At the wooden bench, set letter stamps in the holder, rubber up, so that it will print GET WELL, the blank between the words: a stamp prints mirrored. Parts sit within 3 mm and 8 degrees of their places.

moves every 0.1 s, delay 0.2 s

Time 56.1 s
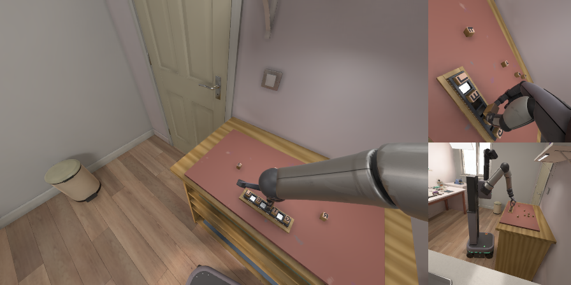C545 R545626306503597476562517577008t513524605i513553606m506536560r492534553e554521257 E523545

R500500500t500501500i500498500
R499504500501501499500i500499500m500500501r500500501e500503504
R499508499501502499500e497504507
R498510499501502499500m499500502e495504509
R499510499r500500501e495504508
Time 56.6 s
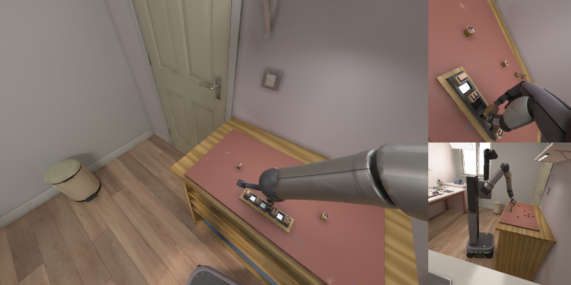C545 R546627306504597476562516577009t513523605i513553606m506536559r492534552e554521258 E523545

R499508500e496504507
R500506500r500500501e498503505
R500504501501500501500e501502503
R501502501503501503500
R502502500505502508500
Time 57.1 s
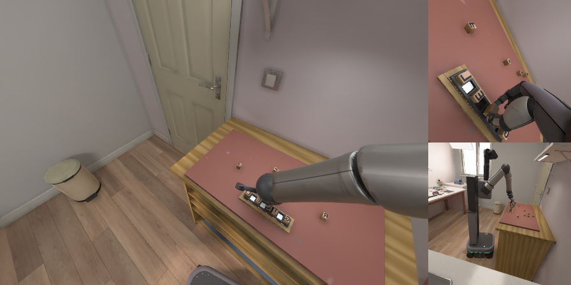C545 R545631306504597477563515576009t513523605i513553606m505536560r492534553e552523261 E523545

R504502499507503512500m500500501
R504502498505502512500
R503502498503502510500
R501502499
hold
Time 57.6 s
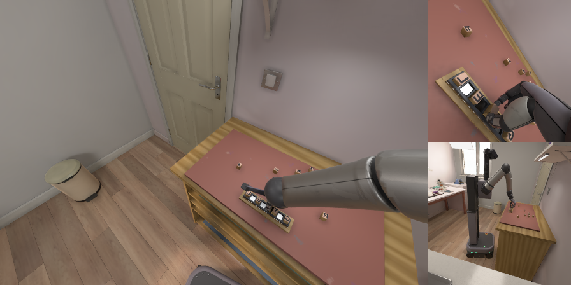C545 R546632306493598483563517575009t512523605i513553606m505536561r492534554e557523259 E523545

hold
hold
R499501500501500498500
R498502500503500496500
R498502499505500494500
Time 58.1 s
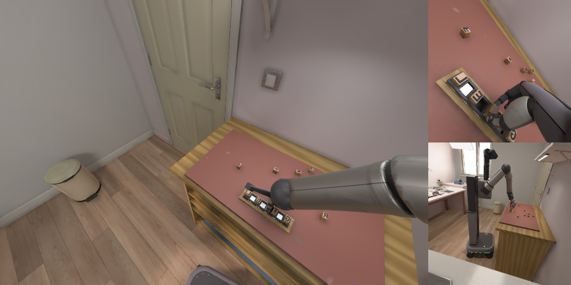C545 R546633306487598484563520575009t512523605i513553606m505536561r492534554e560523258 E523545

R497502498507500493500
R497502498508500493500
R497501497509500492500
R497501497510500492500
R497501497510500492500
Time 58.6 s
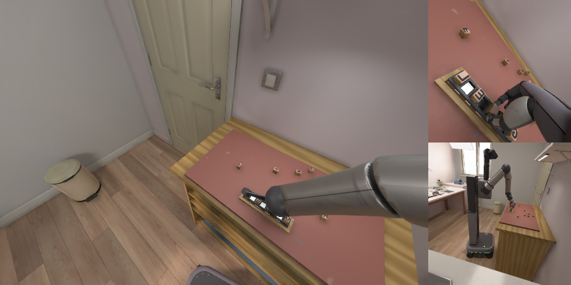C545 R546634305495600491564510576010t512522605i513553606m505536561r492534554e556523260 E523545

R497501498508500494500
hold
hold
R499501500501500499500t501501500
hold
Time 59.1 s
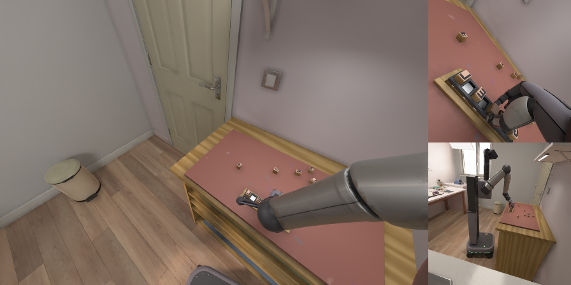C545 R546634305505600504565494576009t512523605i513553606m505536561r492534554e553525263 E523545

R499500500
hold
hold
Ri500499500
Rt499500500i500499500
Rt500498500i500502500
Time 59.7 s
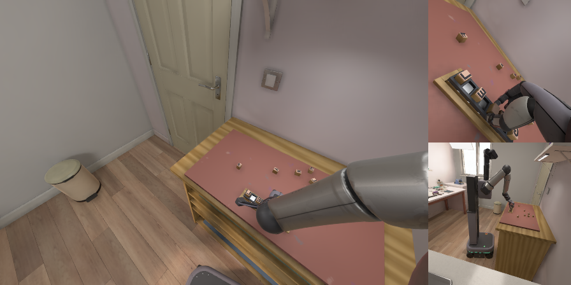C545 R545634305506600505564493576009t513523605i513553606m505536561r492534554e553525263 E523545

Rt500497500i500503500
R500497500t500495500i500504500
R500492500t500492500i500509500
R502486501t500485500i500516500r500500501
R506483503500502501500t500485500i500517500m500500501
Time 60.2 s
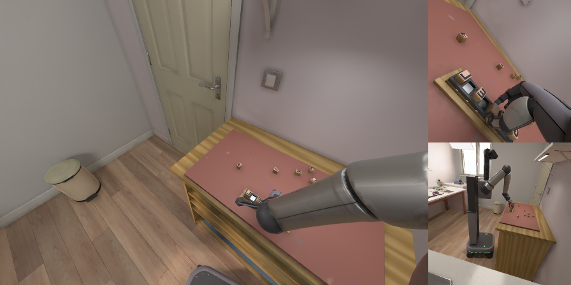C545 R546634305506600504564493576015t512519605i513557606m505536561r492534554e553525263 E523545

R518483509500505501500i500512499
R530484516499508501500i500505499r500500501
R544489524499511501500t500499500
R554494529499513501500
R562497533499516502500
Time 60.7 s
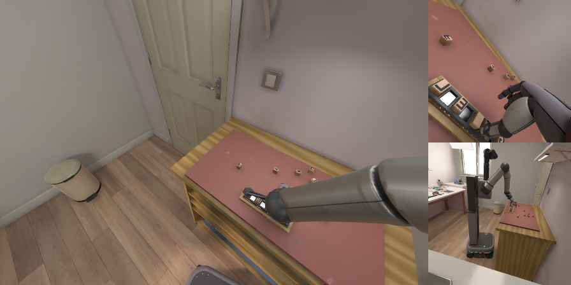C545 R552627308505600504569494572039t512504605i513574605m505536562r492534555e555521257 E523545

R566499535499517502500
R567500536499517502500
R566503535499516502500
R562505532500516501500
R556507528500514501500
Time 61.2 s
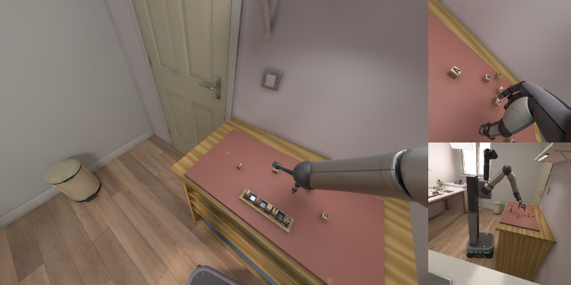C545 R579627322502600501584498554039t512504605i513574605m505536562r492534555e562525259 E523545

R544507522500511501500e519528513
R532506516500508501500e515523509
R518503510500505500500e509514505
hold
R501499501
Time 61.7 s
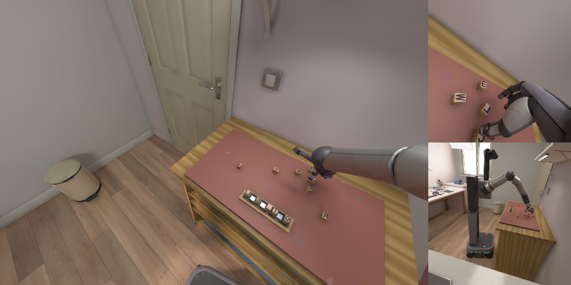C545 R599630332500600500592500539039t512504605i513574605m505536562r492534555e570537264 E523545

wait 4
R498499500
hold
hold
hold
R498505499t500502500i500495500
R498511499t500510500i500487500
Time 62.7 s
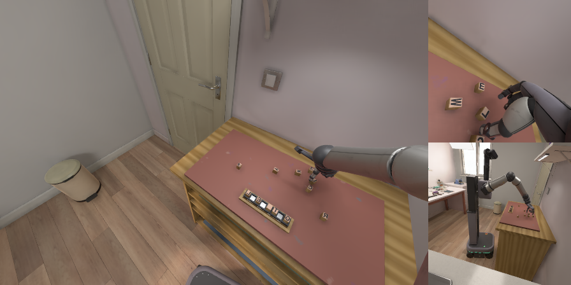C545 R600630333500600500593500538039t512504605i513574605m505536562r492534555e571538265 E523545

R499516499
R499517500t500509500i500488500
R499514500t500509500i500490500
R499510500t500509500i500495500
R499505500501501500500t500509500i500495500
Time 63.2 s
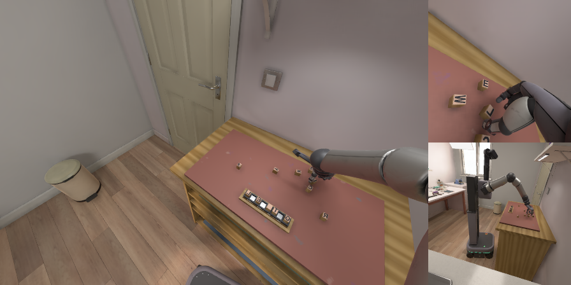C545 R600634333500600500593500538023t512513605i513562605m505536562r492534555e571541267 E523545

Rt500503499i500495499m500500499
Rt500503500i500498500m501500500
Rt500504499i500497499m501500500
Rt501508498i501494498m500500498r500500498
hold
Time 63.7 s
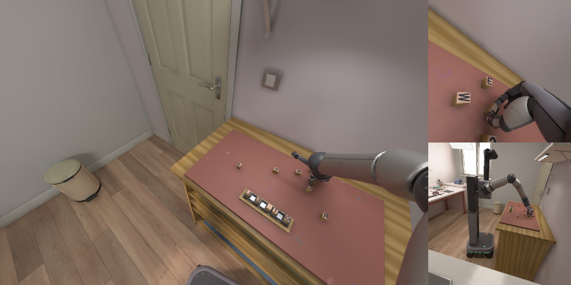C545 R600637333500600500593500537010t512522605i513554605m505536562r492534555e571542269 E523545

R499499499i501494499m500500497r500500497
Rm500500497
R499496499r500500498
R499491500m500500497r500500498
R495484499499499500500
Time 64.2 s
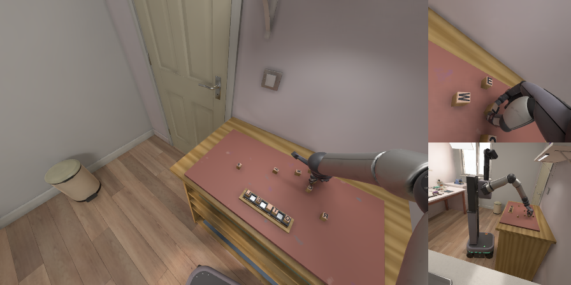C545 R600637333500600500593500537008t513525604i513553605m506536559r492534553e571542269 E523545

R487477497498497500500m500500497r500500498
R472472492497494501500e495478485
R453472488496490502500e490473483
R434476483494486502500m500501499r500501498e484471484
R419483479492482502500e477473489
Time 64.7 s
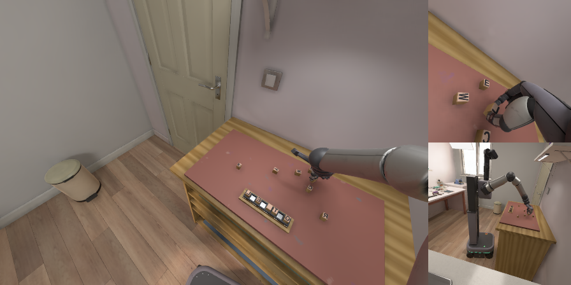C545 R596631332500600499592501540008t513525604i513553605m506537555r492534550e569537266 E523545

R410491477490480502500e472477494
R406498476490479501500e469483499
R408502476490479501500e468488504
R413504477490480501500e468493507
R425504480491483501500e472496508
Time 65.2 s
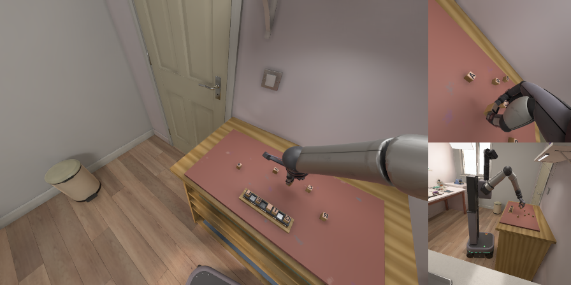C545 R564624324499599488579508561008t513525604i513553605m506537554r492535548e560527262 E523545

R441505484493487500500e477499508
R460504489495491500500
R479502494
hold
hold
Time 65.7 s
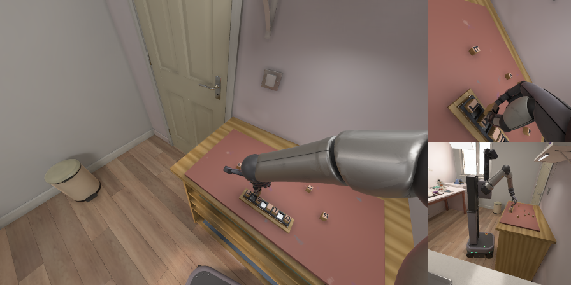C545 R535626316503597477563516576008t513525604i513553605m506537554r492535548e549525265 E523545

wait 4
R500500500
hold
hold
R499504500502500498500
R499508499504499496500
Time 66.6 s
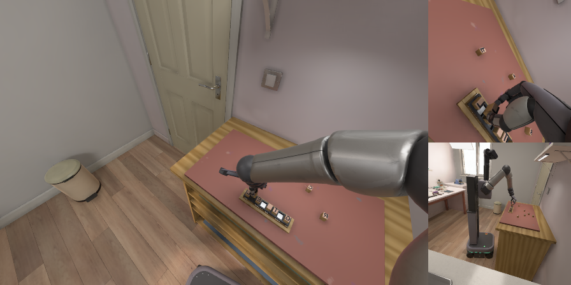C545 R533626316503597476562517577008t513525604i513553605m506537554r492535548e548525265 E523545

R498511499
R498510499
R499509499
R500506500
R500504501501500501500
